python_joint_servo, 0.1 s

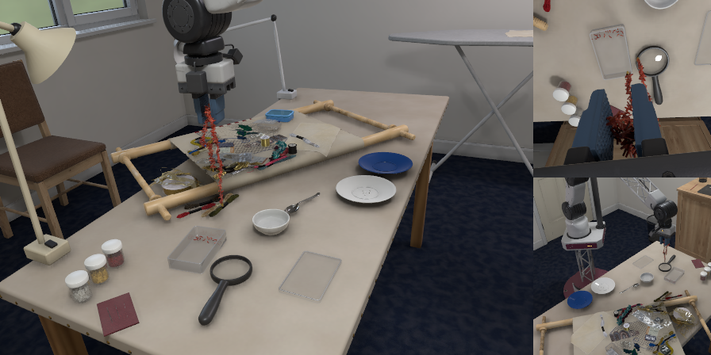R joints -43 24 15 78 0 62 80, 731 659 289, 0 0 -100, -60 -80 0, 19. Camera -68 787 540, 86 -25 -44, -31 -95 -7
arm.servo_j([-0.747, 0.427, 0.260, 1.361, 0.000, 1.090, 1.397])
arm.gripper.move(0.019)

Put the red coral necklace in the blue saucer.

arm.servo_j([-0.693, 0.390, 0.275, 1.401, -0.002, 1.075, 1.344])
arm.gripper.move(0.000)
